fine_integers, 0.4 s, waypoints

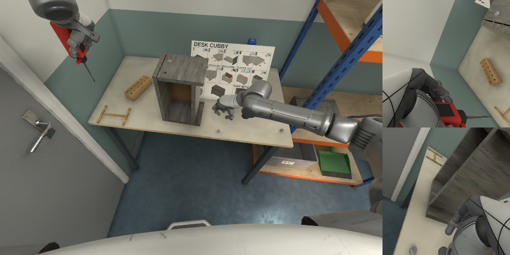R 626 -202 902, 4 -3 -100, 59 81 0, 12, tips 16 31 122, 18 71 124, 7 47 80, -11 44 71. L 666 295 1250, 8 52 -85, -98 21 3, 36, tips 14 -24 134, 26 -76 136, 7 -76 135, -10 -74 131. Base. Head -5 56. Camera 128 -7 1572, 55 -5 -83, -9 -100 0
62603,-20214,90225,9588,29440,-206,1198,1640,3060,12217,1777,7068,12357,692,4689,8029,-1088,4370,7148,66614,29491,125050,-16689,20974,5182,3572,1425,-2406,13365,2577,-7645,13592,683,-7551,13493,-1012,-7417,13143,0,0,0,-889,9758

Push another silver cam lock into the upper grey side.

61659,-19649,83609,8309,30274,70,1168,1641,3097,12215,1758,7039,12345,688,4703,8054,-1089,4369,7157,66608,29480,125135,-16687,20968,5192,2034,2926,-7507,10962,2185,-4358,12299,564,-6237,13074,-1045,-6629,12933,1,-1,1,-884,9757
